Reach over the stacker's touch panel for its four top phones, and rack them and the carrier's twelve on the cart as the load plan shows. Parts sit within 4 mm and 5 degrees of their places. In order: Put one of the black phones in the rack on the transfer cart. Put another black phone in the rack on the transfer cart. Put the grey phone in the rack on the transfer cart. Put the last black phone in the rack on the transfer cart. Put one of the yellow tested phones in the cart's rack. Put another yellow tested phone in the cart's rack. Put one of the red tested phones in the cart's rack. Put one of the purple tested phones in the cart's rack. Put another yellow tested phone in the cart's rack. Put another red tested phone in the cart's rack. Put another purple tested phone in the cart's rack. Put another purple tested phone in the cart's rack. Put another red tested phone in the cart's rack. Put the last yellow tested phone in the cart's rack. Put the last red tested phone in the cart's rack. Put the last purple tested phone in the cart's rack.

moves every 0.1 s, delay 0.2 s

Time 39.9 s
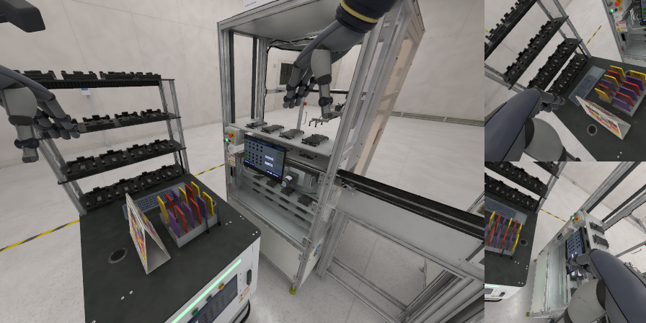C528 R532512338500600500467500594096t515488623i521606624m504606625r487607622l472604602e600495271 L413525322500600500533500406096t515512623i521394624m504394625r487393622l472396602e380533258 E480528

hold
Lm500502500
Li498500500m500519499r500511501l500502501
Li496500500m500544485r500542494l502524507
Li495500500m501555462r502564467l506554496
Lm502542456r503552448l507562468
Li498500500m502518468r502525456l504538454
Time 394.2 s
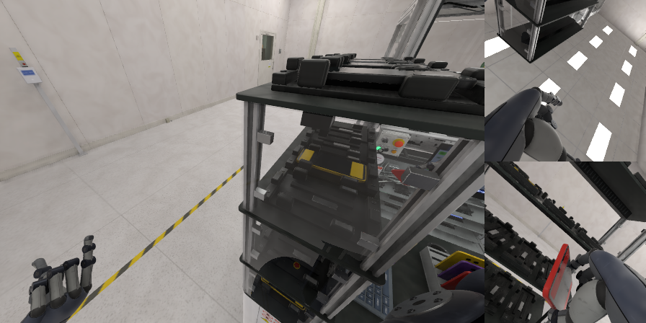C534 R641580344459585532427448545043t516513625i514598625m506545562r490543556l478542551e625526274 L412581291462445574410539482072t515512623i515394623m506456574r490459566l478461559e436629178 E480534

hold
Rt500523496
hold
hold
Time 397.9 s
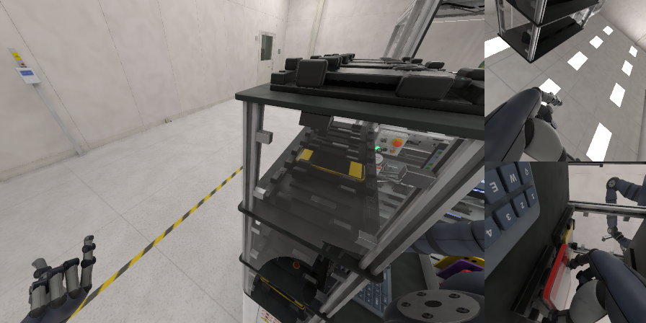C534 R568655329440560552434500425044t515513625i516598625m506545562r490543556l478542551e627559283 L412581292462445574410539482072t515512623i515394623m506456574r490459566l478461559e436629178 E480534

hold
hold
hold
hold
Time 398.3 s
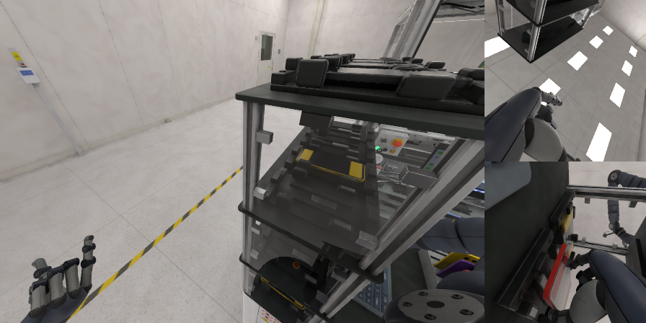C534 R561655333440560552434500425044t515513625i516598625m506545562r490543556l478542551e627562285 L412581291461445574410539482072t515512623i515394623m506456574r490459566l478461559e436629178 E480534

hold
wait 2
R499500500500500499500
R494502504499500499500
R489505508498501499500t502523496i499478501
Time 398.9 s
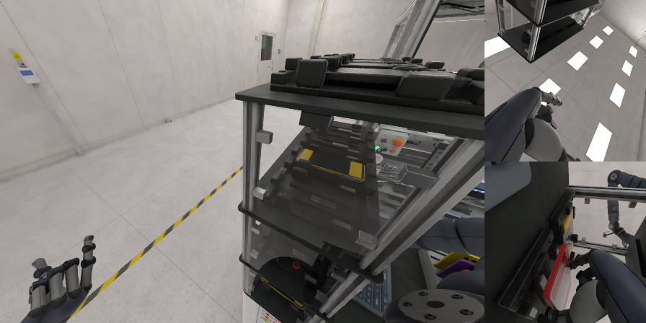C534 R561655333440560553434500425044t515513625i516598625m506545562r490543556l478542551e626562285 L412581292462445574410539482072t515512623i515394623m506456574r490459566l478461559e436629178 E480534

R489507508499501499500
R493507505
R497508501
R499509499
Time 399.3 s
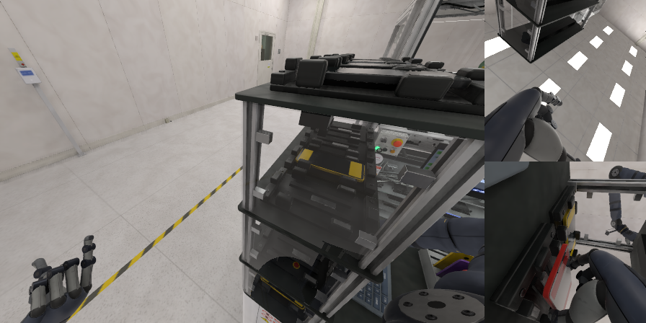C534 R558657335441562552434499425043t516513625i515598625m506545562r490543556l478542551e625565287 L412581292462445574410539482072t515512623i515394623m506456574r490459566l478461559e436629178 E480534

R500509499
R501508500t500522497i501477502
hold
hold
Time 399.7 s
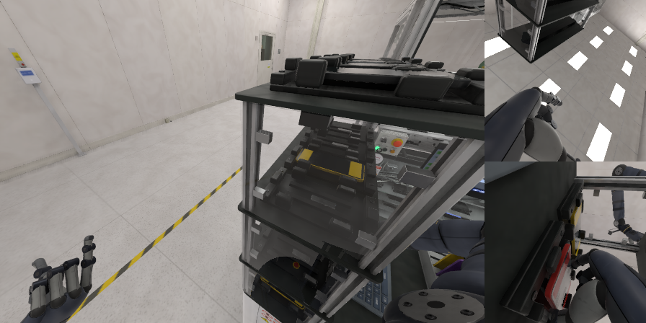C534 R557661336441562552434500425043t517513625i514598625m506545562r490543556l478542551e624568288 L412580292462445574410539482072t515512623i515394623m506456574r490459566l478461559e436629178 E480534

hold
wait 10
Rt500522496i502477502
hold
hold
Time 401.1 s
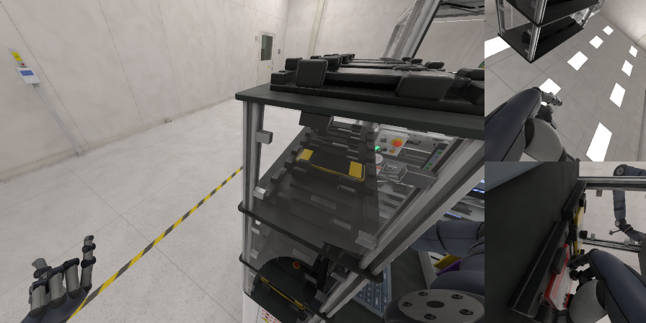C534 R557662336441562552433500425043t515513625i514598625m506545562r490543556l478542551e624569288 L412581292462445574410539482072t515512623i515394623m506456574r490459566l478461559e436629178 E480534

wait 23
Rt502522497
hold
hold
hold
hold
hold
Rt501517498i500483502
Rt500506500i500494501
Rt500499500i500501500
Rt500498500i500502500
Rt500497500i500503500
R499500500t500496500i500503500
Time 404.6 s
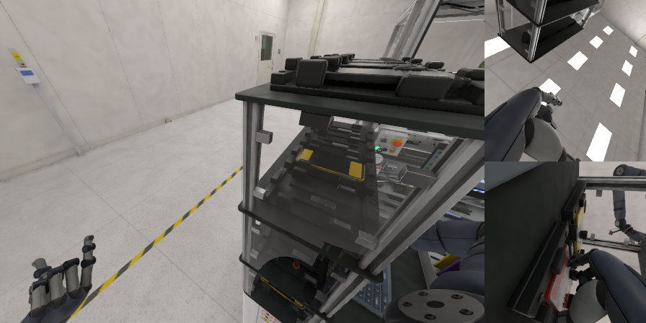C534 R557662336441562552433500425046t515511625i515600625m506545562r490543556l478542551e624569288 L412581292462445574410539482072t515512623i515394623m506456574r490459566l478461559e436629178 E480534

Rt500481500i500505499m500499505r500498503l501498504
Rt500479498m500499506r500498507l500499503
Rm500500506r500500505l501498506
Rt501492498m500500506r500500502l500499503
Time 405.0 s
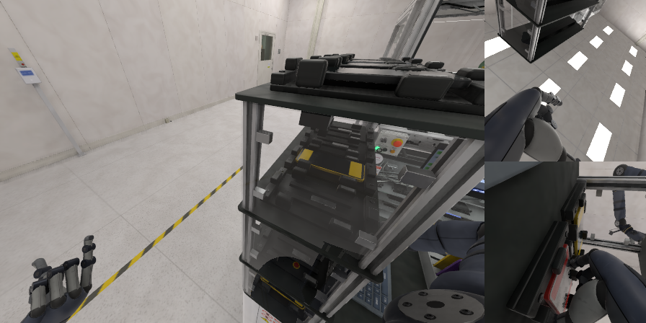C534 R557662336441562552433500425060t515499625i515604624m506544565r490542558l478541552e624569288 L412581292462445574410539482072t515512623i515394623m506456574r490459566l478461559e436629178 E480534

Rt501495499m500500506r500500502l500500502
Rr500500502l500500502
Rr500500502
Rt502500500r500500502
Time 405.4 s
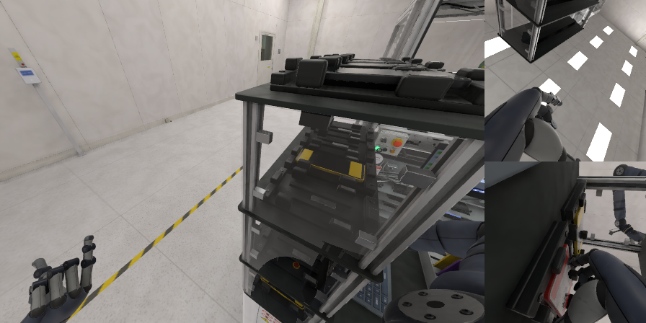C534 R557662336441562552434500425073t514486622i515606623m506544573r490541562l478540556e624569288 L412581292462445574410539482072t515512623i515394623m506456574r490459566l478461559e436629178 E480534

Rl501500502
Rt502501500
Rt501502501r500499501
hold
Rt501503501r500499501
Rt502502501
hold
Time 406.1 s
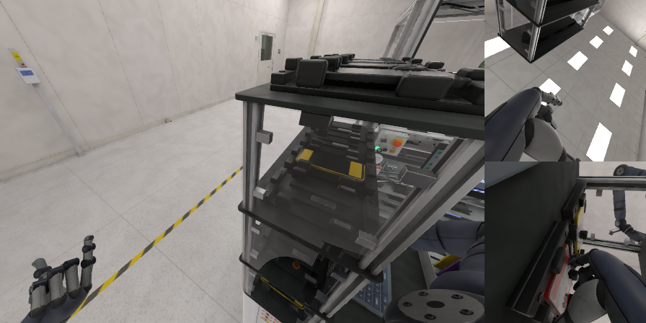C534 R557662336441562552434500425073t515487623i515606623m506544574r490540565l479539559e624569288 L412581292462445574410539482072t515512623i515394623m506456574r490459566l478461559e436629178 E480534

hold
Rt502500500
hold
hold
hold
hold
hold
Rt501499500
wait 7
Rt502501500
hold
hold
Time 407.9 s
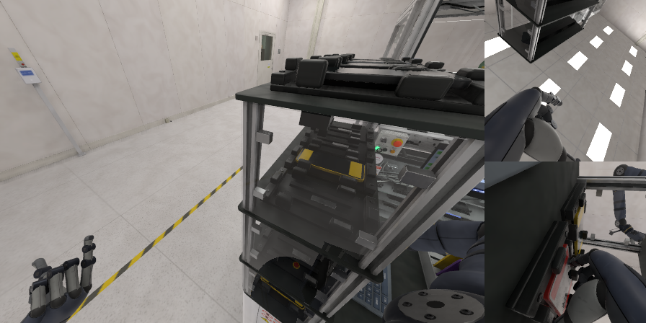C534 R557662336441562552434500425073t515487623i515606623m506544574r490540566l479539560e624569288 L412581292462445574410539482072t515512623i515394623m506456574r490459566l478461559e436629178 E480534

hold
hold
Rt502499499
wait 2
Rt501500500
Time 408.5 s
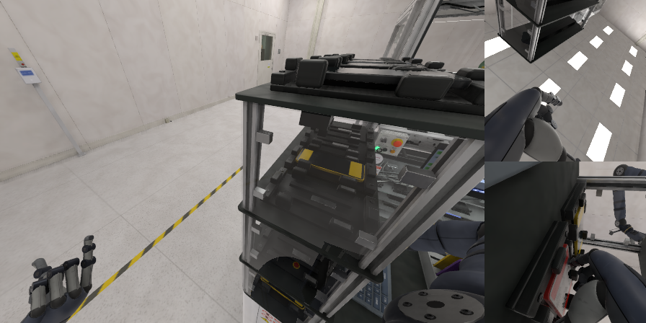C534 R557662336441562552434500425071t516489623i515606623m506544574r490540566l479539560e624569288 L412581292462445574410539482072t515512623i515394623m506456574r490459566l478461559e436629178 E480534

R500500500t500500501
Rt498500501
hold
hold
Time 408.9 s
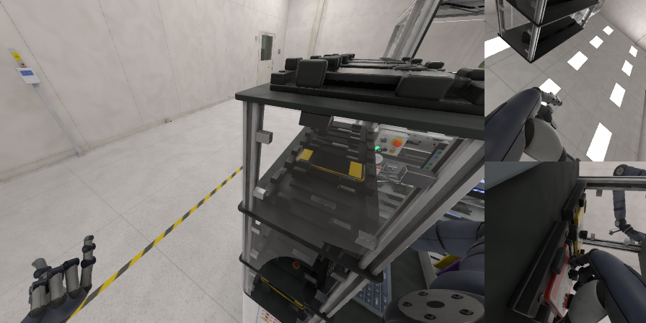C534 R557662336441562552433500425073t517487622i515606623m506544574r490540566l479539560e624569288 L412581292462445574410539482072t515512623i515394623m506456574r490459566l478461559e436629178 E480534

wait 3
Rt501502500
hold
R500499500
Rt501500500
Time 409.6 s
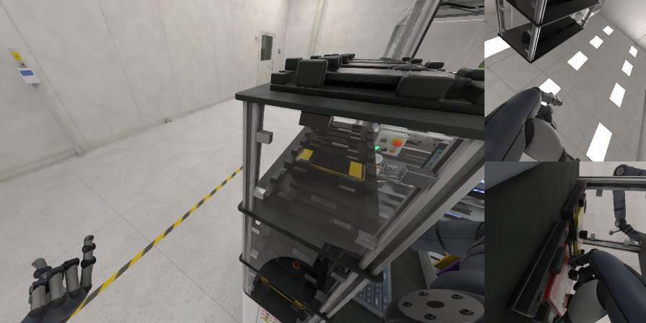C534 R557662336441562552434500425071t514488623i515606623m506544574r490540566l479539560e624569288 L412581292462445574410539482072t515512623i515394623m506456574r490459566l478461559e436629178 E480534

R501497500
R507488496t500499500
R515480490
R528482482
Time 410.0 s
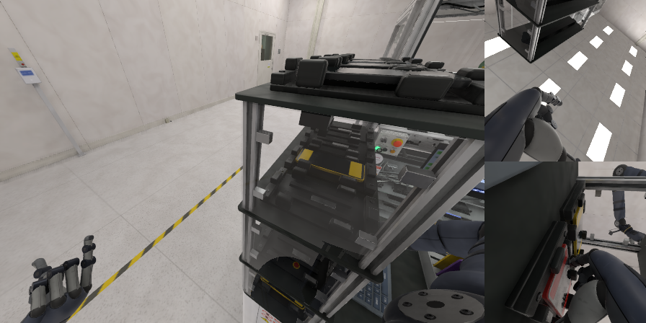C534 R557661336441562552434500425071t515489623i515606623m506544574r490540566l479539560e624569288 L412581292462445574410539482072t515512623i515394623m506456574r490459566l478461559e436629178 E480534

R538490475
R544493472
R544492472499501500500
R540482476496504500500
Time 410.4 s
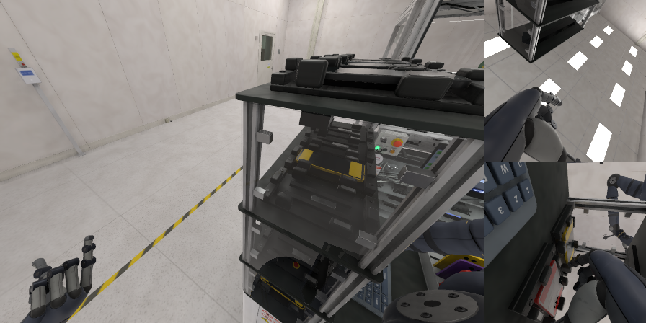C534 R570655327441562552433500425072t515488623i515606623m506544574r490540566l479539560e628558283 L412581292462445574410539482072t515512623i515394623m506456574r490459566l478461559e436629178 E480534

R534470480494506501500
R526459487491509502500e501463480
R518453492489512502500
R515452496488513503500
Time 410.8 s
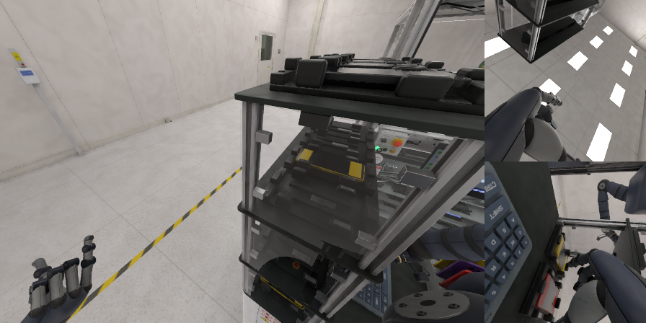C534 R587645317444565552428495430072t515488623i515606623m506544574r490540566l479539560e629545277 L412580292462445574410539482072t515512623i515394623m506456574r490459566l478461559e436629178 E480534

R514454497487513503500
R514458498487513504500
R515461498487513504500
R515465498488513505500
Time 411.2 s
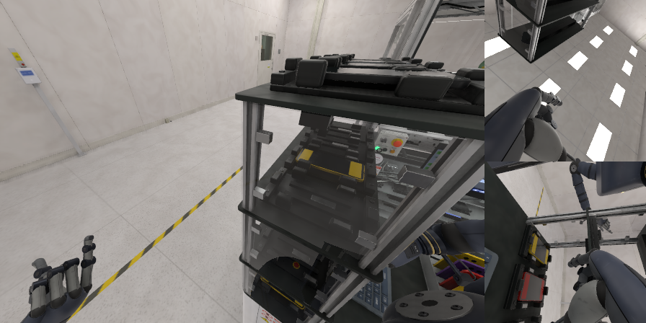C534 R594625315452572550417481448072t515488623i515606623m506544574r490540566l479539560e627529269 L412581292461445574410539482072t515512623i515394623m506456574r490459566l478461559e436629178 E480534

R515468498488513506500
R516471498488512506500
R516473499488512506500
R516476499488513506500
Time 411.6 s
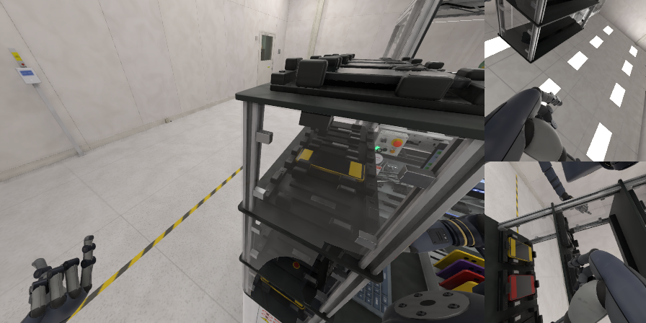C534 R601611314455578545411466470072t515488623i515606623m506544574r490540566l479539560e623518264 L412581292461445574410539482072t515512623i515394623m506456574r490459566l478461559e436629178 E480534

R516478499488513506500
R516481498488512506500
R516482499488512506500
R516484499489513507500
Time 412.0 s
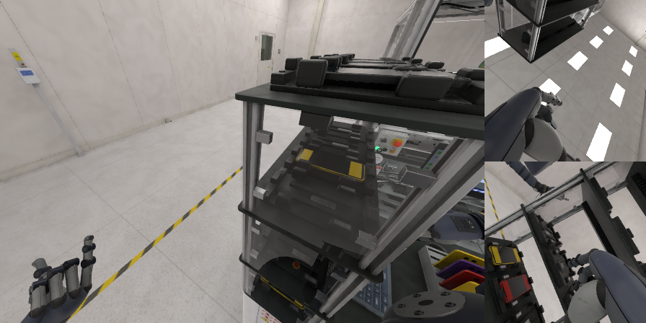C534 R608601313456581539411455494072t515488623i515606623m506544574r490540566l479539560e620512262 L412581292462445574410539482072t515512623i515394623m506456574r490459566l478461559e436629178 E480534

R516486499489513507500
R515488499490511505500
R511491499493509504500
R506495499496505502500
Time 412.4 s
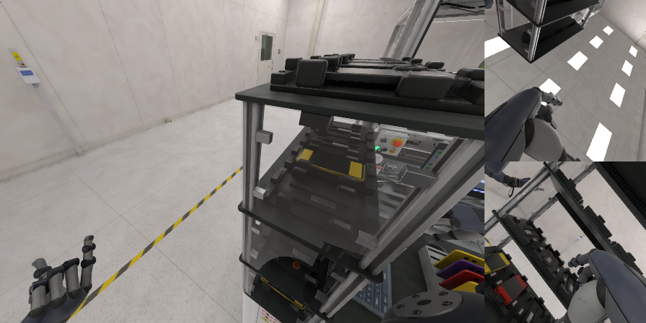C534 R614594313455583533417448518072t515488623i515606623m506544574r490540566l479539560e619510262 L412581292462445574410539482072t515512623i515394623m506456574r490459566l478461559e436629178 E480534

hold
hold
hold
hold
hold
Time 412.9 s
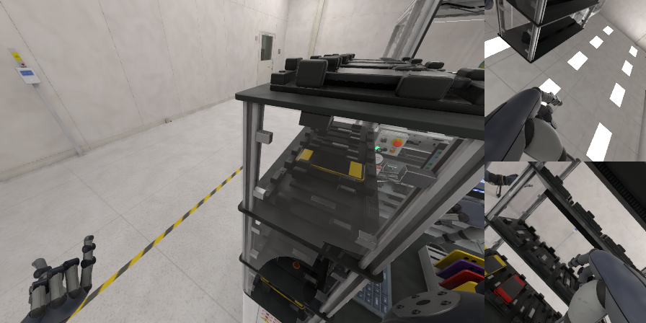C534 R617592312455584531419447526072t515488623i515606623m506544574r490540566l479539560e618509262 L412581292462445574410539482072t515512623i515394623m506456574r490459566l478461559e436629178 E480534

B499500501
B496500503
B493500506
B489500509
B485500512
B482500515
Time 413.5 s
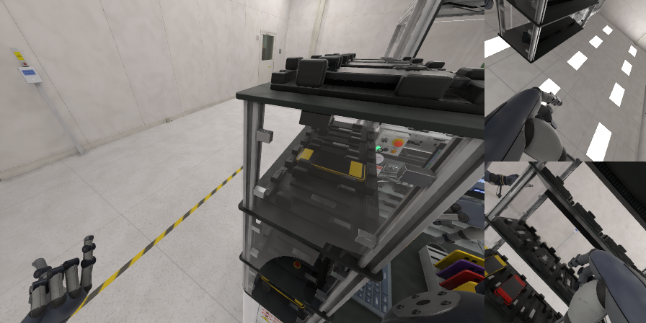C534 R617592312455584531419447526072t515488623i515606623m506544574r490540566l479539560e618509262 L412581291462445574410539482072t515512623i515394623m506456574r490459566l478461559e436629178 E480534

B479500518
B475499521
R500500500 L500500499 B471499524
R500499500 B468499525
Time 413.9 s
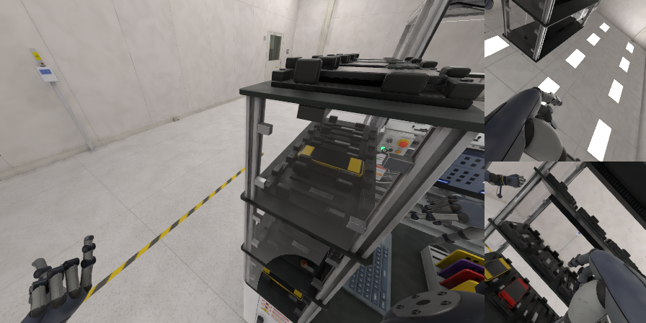C534 R617592312455584531419447526072t515488623i515606623m506544574r490540566l479539560e618509262 L412581292462445574410539482072t515512623i515394623m506456574r490459566l478461559e436629178 E480534

B465499526
B462499530
B459499533
B456499536
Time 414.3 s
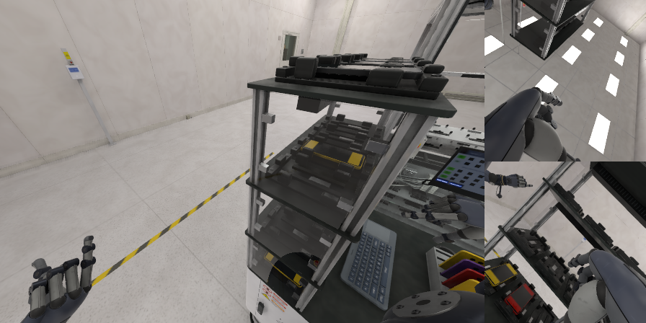C534 R617592313455584531419447526072t515488623i515606623m506544574r490540566l479539560e618509262 L412581291462445574410539482072t515512623i515394623m506456574r490459566l478461559e436629178 E480534

B453498538
R500500499 B450498541
B447498541
L500499499 B444498543
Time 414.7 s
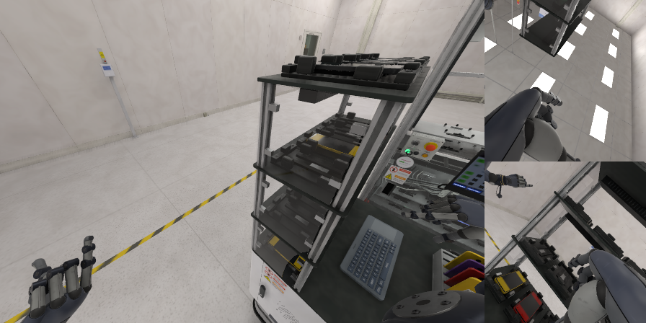C534 R617592313455584531419447526072t515488623i515606623m506544574r490540566l479539560e618509262 L412581291462445574410539482072t515512623i515394623m506456574r490459566l478461559e436629178 E480534

B442497546
B440497548
R500500500 B438497549
B436497550
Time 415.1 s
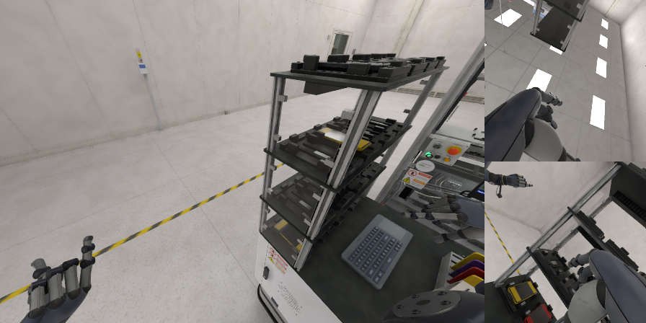C534 R617592313455584531419447526072t515488623i515606623m506544574r490540566l479539560e618509262 L412580291462445574410539482072t515512623i515394623m506456574r490459566l478461559e436629178 E480534

B434497553
B432496554
B430496556
R500500500 B429496555
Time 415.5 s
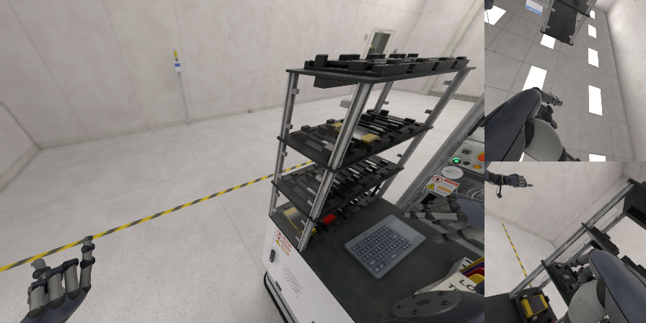C534 R617592313455584531419447526072t515488623i515606623m506544574r490540566l479539560e618509262 L412580291462445574410539482072t515512623i515394623m506456574r490459566l478461559e436629178 E480534

B427496556
B426496558
B425496559
B425495560
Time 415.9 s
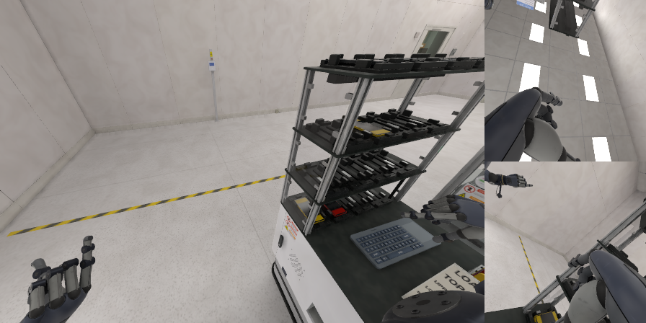C534 R617592313455584531419447526072t515488623i515606623m506544574r490540566l479539560e618509262 L412581291462445574410539482072t515512623i515394623m506456574r490459566l478461559e436629178 E480534

B424495561
L500500500 B423495560
B422495559
B422495561
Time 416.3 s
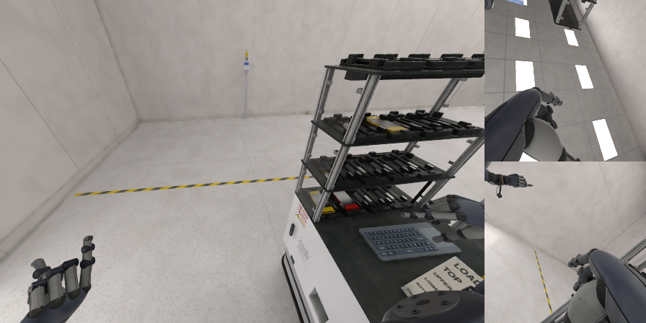C534 R617592313455584531419447526072t515488623i515606623m506544574r490540566l479539560e618509262 L412581291462445574410539482072t515512623i515394623m506456574r490459566l478461559e436629178 E480534

B423495560
B423495560
B423495560
B423495560
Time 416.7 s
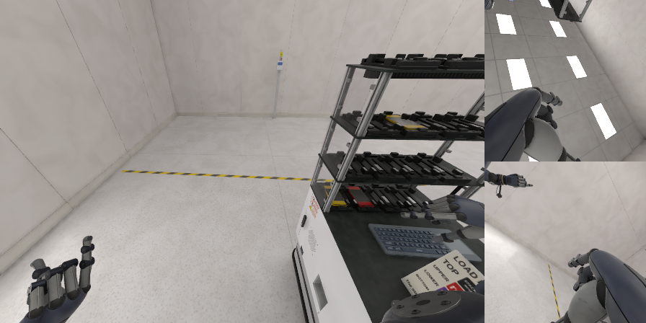C534 R616592313455584531419447526072t515488623i515606623m506544574r490540566l479539560e618509263 L412580291462445574410539482072t515512623i515394623m506456574r490459566l478461559e436629178 E480534

B424495559
B425495558
B426496557
B426496555
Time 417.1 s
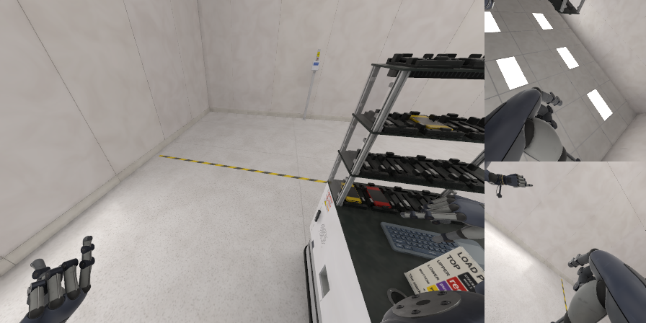C534 R617592313455584531419447526072t515488623i515606623m506544574r490540566l479539560e618509262 L412581291462445574410539482072t515512623i515394623m506456574r490459566l478461559e436629178 E480534

L501500501 B428496555
B429496555
B431496553
B433497551
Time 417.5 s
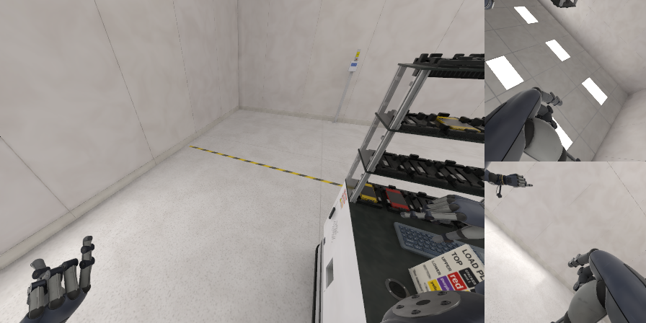C534 R616592313455584531419447526072t515488623i515606623m506544574r490540566l479539560e618509262 L412580291462445574410539482072t515512623i515394623m506456574r490459566l478461559e436629178 E480534

B435497549
L501500501 B436497548
B438497547
B441498545
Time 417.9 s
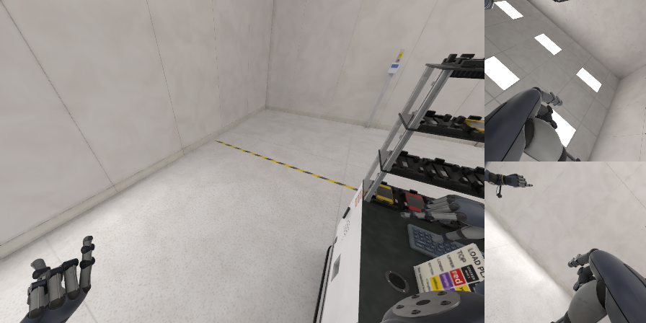C534 R617592313455584531419447526072t515488623i515606623m506544574r490540566l479539560e618509263 L412581291462445574410539482072t515512623i515394623m506456574r490459566l478461559e436629178 E480534

B443498543
B446498542
B448498540
B451498538
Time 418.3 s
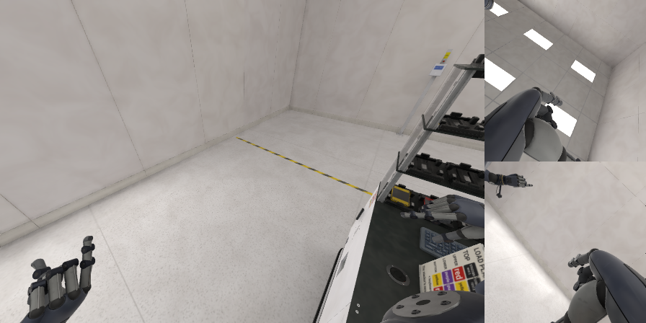C534 R616592313455584531419447526072t515488623i515606623m506544574r490540566l479539560e618509263 L412581291462445574410539482072t515512623i515394623m506456574r490459566l478461559e436629178 E480534

R501500500 B454498535
B457499533
B459499530
B462499529
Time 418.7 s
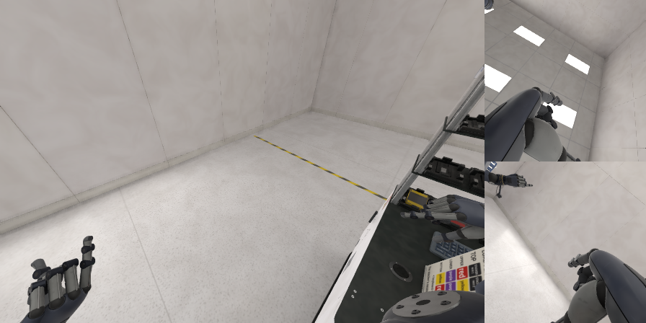C534 R617592313455584531419447526072t515488623i515606623m506544574r490540566l479539560e618509263 L412580291462445574410539482072t515512623i515394623m506456574r490459566l478461559e436629178 E480534

L500500501 B466499526
B469499523
B472499520
B476500518
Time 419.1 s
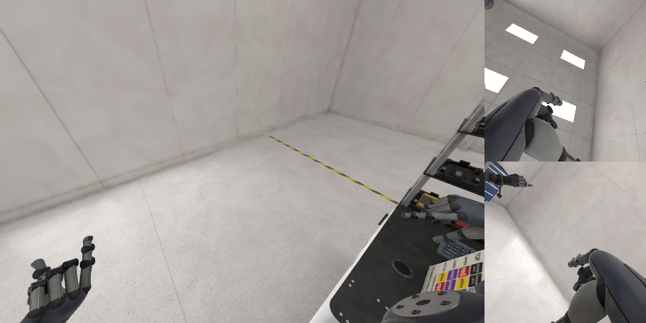C534 R617592313455584531419447526072t515488623i515606623m506544574r490540566l479539560e618509263 L412580291462445574410539482072t515512623i515394623m506456574r490459566l478461559e436629178 E480534

R500500500 L501500501 B480500514
B483500513
B486500512
B489500510
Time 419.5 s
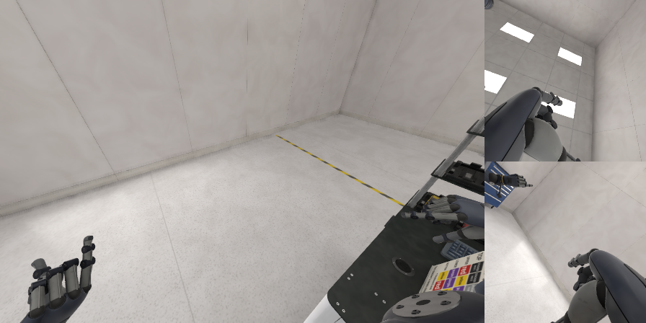C534 R617592313455584531419447526072t515488623i515606623m506544574r490540566l479539560e618509263 L412580292462445574410539482072t515512623i515394623m506456574r490459566l478461559e436629178 E480534

R500500500 B493500507
hold
hold
hold
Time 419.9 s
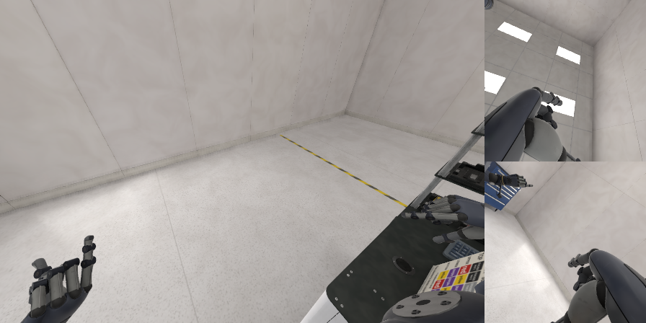C534 R617592313455584531419447526072t515488623i515606623m506544574r490540566l479539560e618509263 L412580292462445574410539482072t515512623i515394623m506456574r490459566l478461559e436629178 E480534

hold
hold
hold
hold
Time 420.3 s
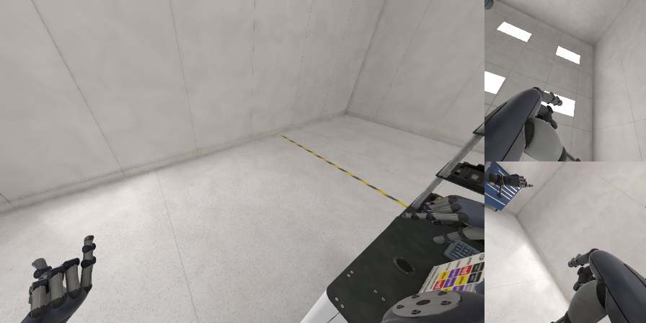C534 R617592312455584531419447526072t515488623i515606623m506544574r490540566l479539560e618509262 L412581291462445574410539482072t515512623i515394623m506456574r490459566l478461559e436629178 E480534

hold
hold
hold
B500500496
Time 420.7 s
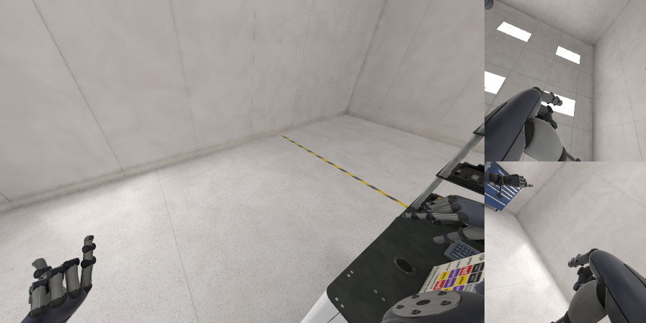C534 R617592312455584531419447526072t515488623i515606623m506544574r490540566l479539560e618509262 L412580292462445574410539482072t515512623i515394623m506456574r490459566l478461559e436629178 E480534

B500500486
B500500470
R501500499 L501500500 B500500455
B500500443
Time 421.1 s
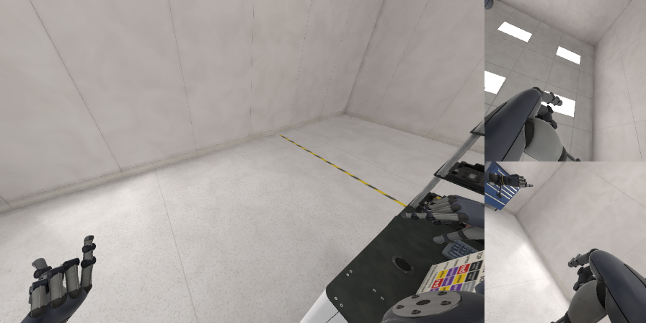C534 R617592312455584531419447526072t515488623i515606623m506544574r490540566l479539560e618509262 L412581291462445574410539482072t515512623i515394623m506456574r490459566l478461559e436629178 E480534

R502500498 L501499500 B500500434
B500500429
L500500500 B500500427
B500500429
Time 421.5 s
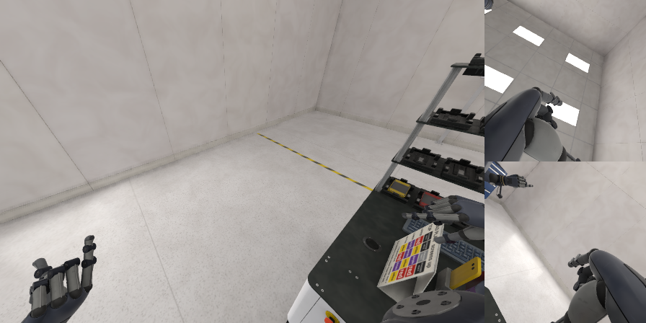C534 R617592312455584531419447526072t515488623i515606623m506544574r490540566l479539560e618509262 L412580292462445574410539482072t515512623i515394623m506456574r490459566l478461559e436629178 E480534

B500500435
B499500444
B499500456
B500500471
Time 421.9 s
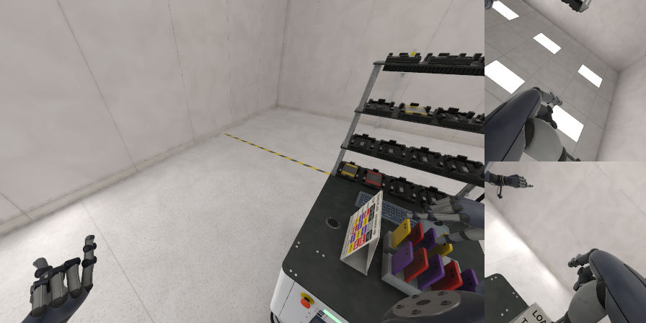C534 R617592312455584531419447526072t515488623i515606623m506544574r490540566l479539560e618509262 L412580292462445574410539482072t515512623i515394623m506456574r490459566l478461559e436629178 E480534

R498500501 B500500487
R497500503 L498500500
hold
hold
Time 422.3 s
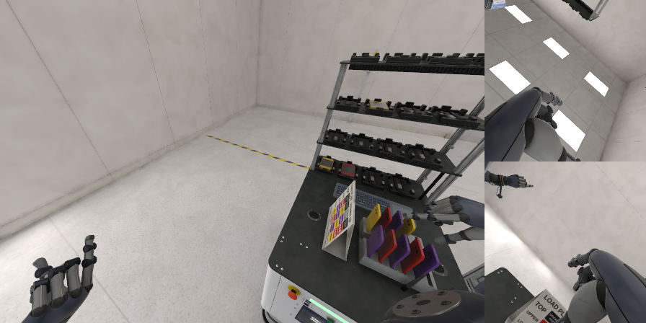C534 R617592312455583531419447526072t515488623i515606623m506544574r490540566l479539560e618509262 L412580292462445574410539482072t515512623i515394623m506456574r490459566l478461559e436629178 E480534

hold
hold
hold
hold
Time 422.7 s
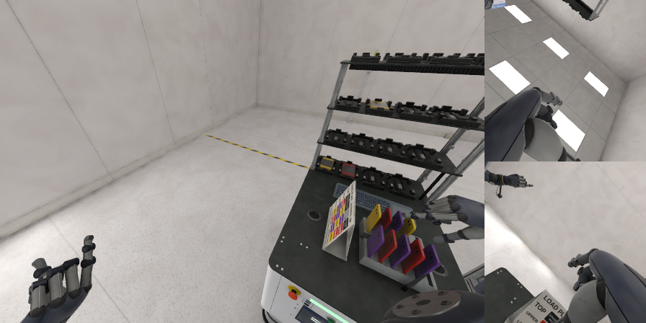C534 R617592313455584531419447526072t515488623i515606623m506544574r490540566l479539560e618509262 L412580292462445574410539482072t515512623i515394623m506456574r490459566l478461559e436629178 E480534

hold
hold
R505498498497504502500t500507502i500492502
R510496496493509504500t500513503i500487504r500500499
R513495494491512506500t500507501i500493501r500501500
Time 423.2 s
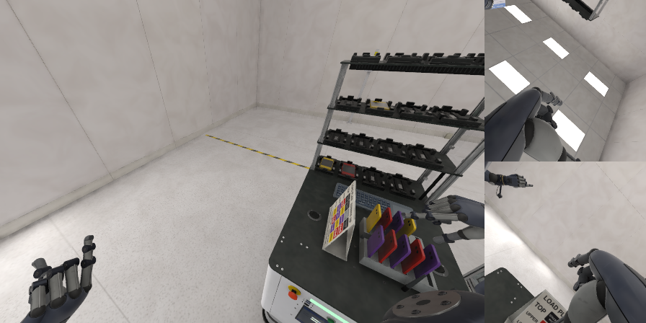C534 R617592312455584531419447526072t515488623i515606623m506544574r490540566l479539560e618509262 L412580292462445574410539482072t515512623i515394623m506456574r490459566l478461559e436629178 E480534

R514495494490513507500t500509502i500491502r500500499l500500499
R515495494490514507500t500515502i500484502m500500497r500500497l500500497
R516496494489514507500t501524501i501478500r500500497
R517497495489514507500m500500497r500500497
